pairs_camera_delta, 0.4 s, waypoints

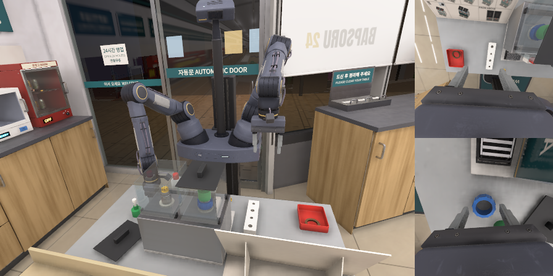R -258 317 1142, 7 93 37, -9 37 -92, 72. L 215 41 828, 6 93 37, -96 -4 27, 72. Base. Camera 1460, -7 -93 -37

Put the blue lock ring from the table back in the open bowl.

R: position x=+1 y=+14 z=+5 rotation rx=-0.1 ry=+0.0 rz=+0.1 | L: position x=+0 y=+0 z=+0 | base forward=+0 left=+0 turn_left=+0.0
